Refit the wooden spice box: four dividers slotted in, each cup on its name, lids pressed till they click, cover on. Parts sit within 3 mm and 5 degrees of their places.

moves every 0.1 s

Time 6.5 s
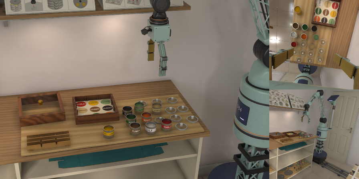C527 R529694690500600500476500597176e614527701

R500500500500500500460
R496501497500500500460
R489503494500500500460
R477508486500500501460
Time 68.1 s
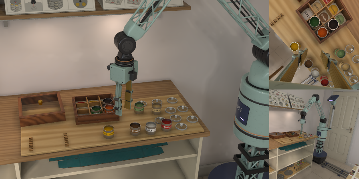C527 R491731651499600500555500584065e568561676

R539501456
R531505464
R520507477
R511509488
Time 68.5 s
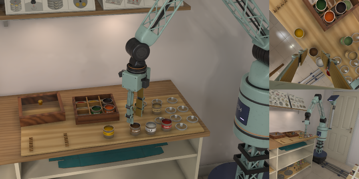C527 R503733638499600501554500584065e575558667

R503507496
hold
hold
hold
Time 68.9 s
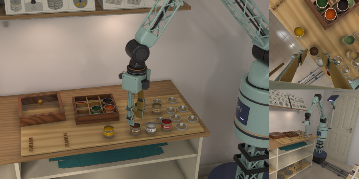C527 R503734638500600500554500584065e574559666

R500500500
hold
hold
R500509500
R501517500
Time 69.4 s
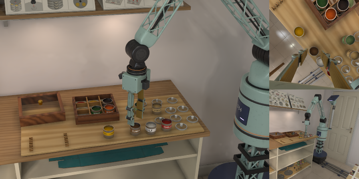C527 R503735638500600500554500584065e573560666

R501521499
R501517499500500500475
R500510500
R500505500
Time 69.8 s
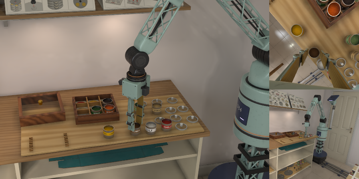C527 R503742637500600500554500584052e569564664

hold
hold
hold
hold
hold
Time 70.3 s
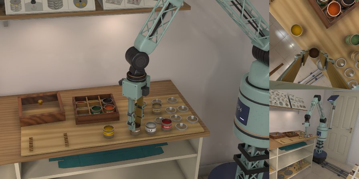C527 R504742637500600500554500584050e569564664

R499493501
R497483503
R490468511
R480461520
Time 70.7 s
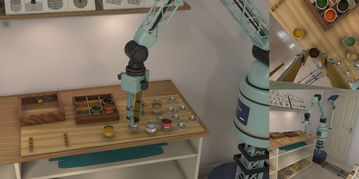C527 R501733640499600500554500584050e572560667

R467465531
R457476540
R451486546
R450489547
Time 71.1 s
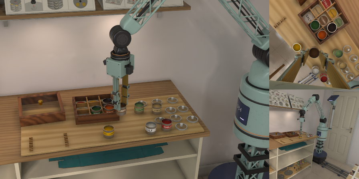C527 R483724657502600499554500584050e568560678

R451490547
R451491547
R451492547
R452495546
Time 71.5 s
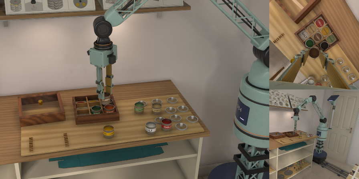C527 R463720675502600499554500584050e559567689

R458502540
R468511531
R481516518
R491514509
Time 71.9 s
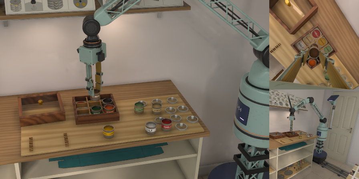C527 R451724686502600499555500584050e550576697

R498508502
R500503500
hold
hold
hold
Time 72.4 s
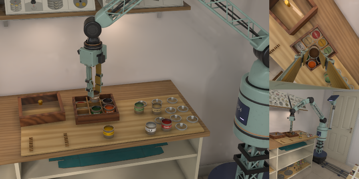C527 R451725687500600500554500584050e550577696

R499509500
R499519500
R499529500
R500530500
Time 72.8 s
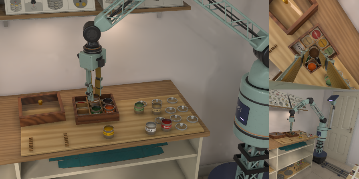C527 R451732687501600500554500584050e547581696

R500524500
R500514500500500501515
R501504500
hold
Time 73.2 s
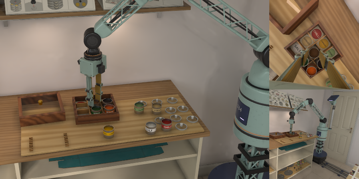C527 R451739687500600500554500584050e545584696

hold
hold
hold
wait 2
R500493500
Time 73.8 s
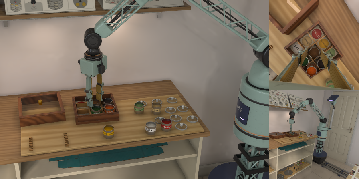C527 R451739687500600500554500584065e545583696

R501485500
R509475500
R521473499
R539480499
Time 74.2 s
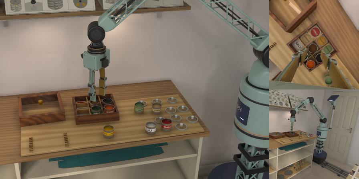C527 R457729687499600500554501584065e550576696

R553492499
R562500499
R565502499
R565502499
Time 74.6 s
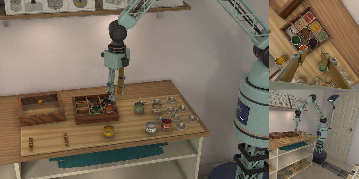C527 R482729687498600500554501584065e564561696

R565502498
R565502498
R565503498
R564503499
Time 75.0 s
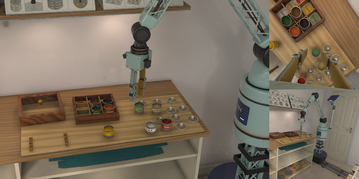C527 R509730686497600500554502584065e577550695

R562503499
R554504499
R543506499
R527508499
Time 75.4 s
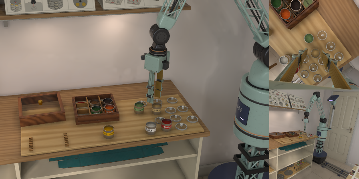C527 R530732686498600500554501584065e586543695

R514509499
R504506500
R501503500
hold
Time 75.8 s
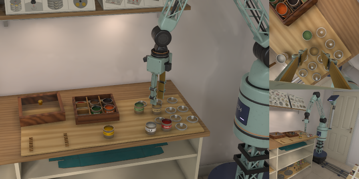C527 R532734686500600500554500584065e585544694

hold
R500500500
hold
hold
R501509500
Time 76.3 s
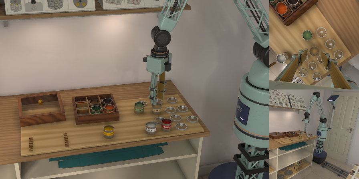C527 R532734686500600500554500584065e585544694

R501517500
R500521500
R501517500500500500475
R501510500
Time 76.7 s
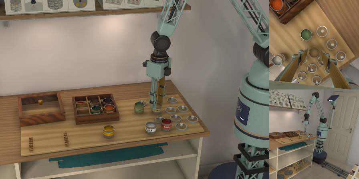C527 R533741686500600500554500584065e579549693

R500504500
hold
hold
hold
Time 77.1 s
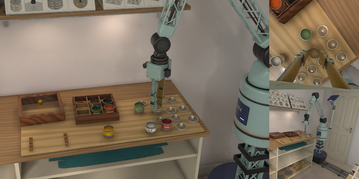C527 R533742686500600500554500584050e578549693

hold
hold
R500500500
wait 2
R500491500
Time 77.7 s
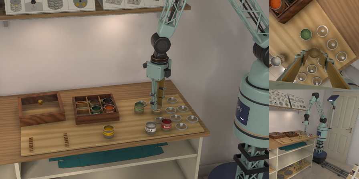C527 R533742686500600500554500584050e578549693

R500481500
R497465500
R490457500
R472463500
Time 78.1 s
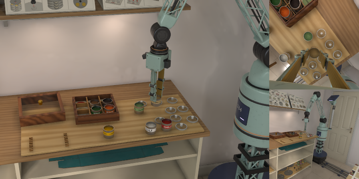C527 R530727686499600500554501584050e588542695

R452478500
R436492499500500499500
R430496498
R428497498
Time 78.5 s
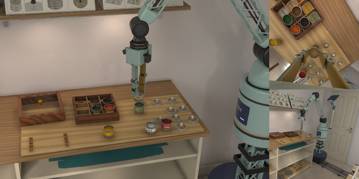C527 R504723685503600500554499584050e580547695

R427498499
R428498500
R427498499
R427498499
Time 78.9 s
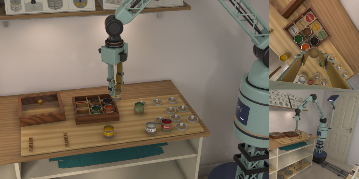C527 R475721684503600500554499584050e565560695

R427498499
R427499499
R429499498
R438503498
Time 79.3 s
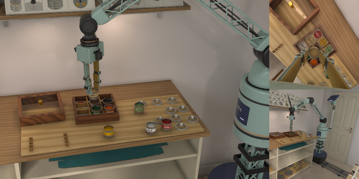C527 R446720683503600500554498584050e549578695

R449509499
R468514500
R485514500
R495509500
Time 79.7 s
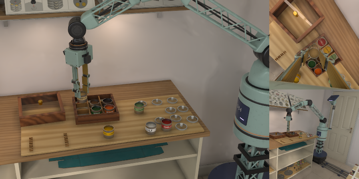C527 R435725683501600500554500584050e540591694

hold
hold
hold
hold
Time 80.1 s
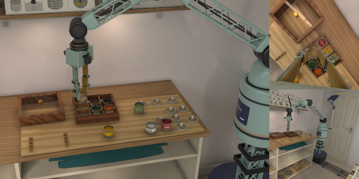C527 R435725683500600500554500584050e541590694

R500510500
R500520500
R499530500
R500531500
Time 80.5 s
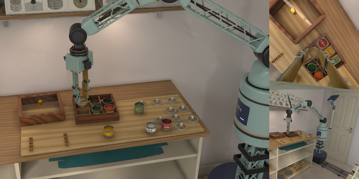C527 R434734683501600500554500584050e539594694

R500524500
R500514500500500501515
R500504500
hold
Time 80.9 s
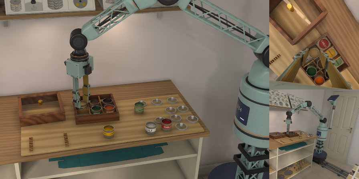C527 R434739683500600500554500584053e537597694

hold
hold
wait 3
R500493500
R502484499
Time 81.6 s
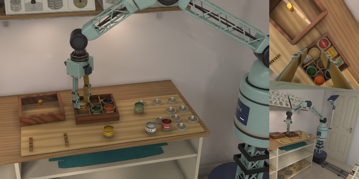C527 R435739683500600500554500584065e537596694

R510474496
R520472490
R536480482
R549492474
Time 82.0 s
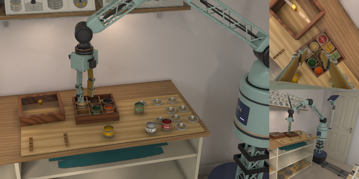C527 R443729679499600500555501584065e545584692

R558500470
R560501470
R560501470
R560502470
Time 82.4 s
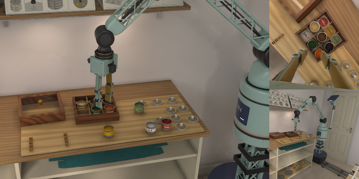C527 R467729667498600500554501584065e558569685

R559502470
R559502470
R560502470
R560502470
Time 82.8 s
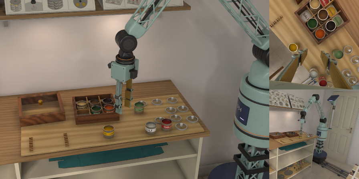C527 R492730655497600500555501584065e571558677

R559502470
R557502471
R550503474
R540505479
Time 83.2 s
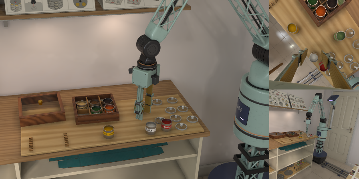C527 R516731644497600500554501584065e582551670

R525508487
R514509493
R504507497
hold
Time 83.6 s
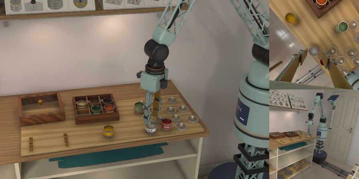C527 R523734640499600500555500584065e583551666

hold
hold
hold
R500509500
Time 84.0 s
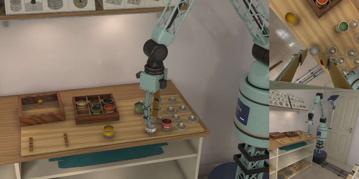C527 R523734640500600500554500584065e583551667

R499518500
R499521499
R500517500500500500475
R500510500
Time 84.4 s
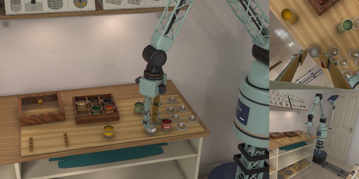C527 R523741640500600500554500584065e578556664

R499505500
hold
hold
hold
hold
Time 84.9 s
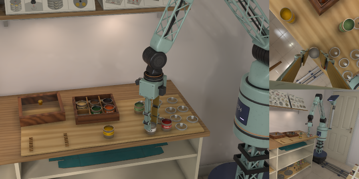C527 R522743640500600500554500584050e578556664

hold
hold
R499493501
R494485502
R480476507
